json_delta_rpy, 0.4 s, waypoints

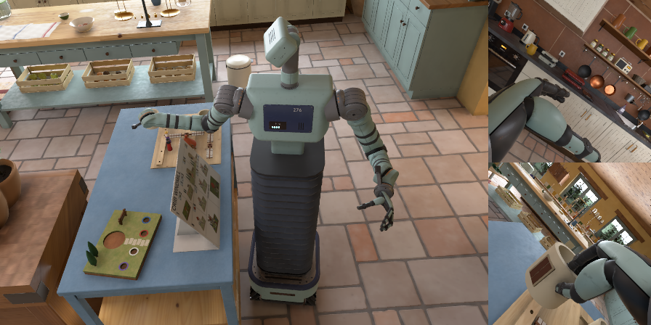R -222 -704 1012, -38 -14 -91, -87 -30 40, 6, tips 12 28 104, 18 46 105, 3 46 106. L 430 292 1142, 64 -76 -9, -76 -65 -2, 81, tips 13 10 103, 18 -89 104, 3 -89 105. Base. Camera 1236 37 2134, -72 -13 -68, -13 99 -6

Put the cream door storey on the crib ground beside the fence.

{"right": {"position": {"x": -4.4, "y": -5.4, "z": -4.0}, "rotation": {"roll": 0.2, "pitch": 0.0, "yaw": 0.0}, "grip": 0.00, "thumb": {"thumb_x": 1.3, "thumb_y": 10.3, "thumb_z": -3.2}, "index": {"index_x": -0.6, "index_y": -6.0, "index_z": -2.2}, "middle": {"middle_x": 0.4, "middle_y": -4.5, "middle_z": -2.0}}, "left": {"position": {"x": -5.1, "y": -6.2, "z": 3.7}, "rotation": {"roll": 0.2, "pitch": -0.2, "yaw": 0.0}}, "base": {"forward": -28.6, "left": -33.0, "turn_left": 8.9}}
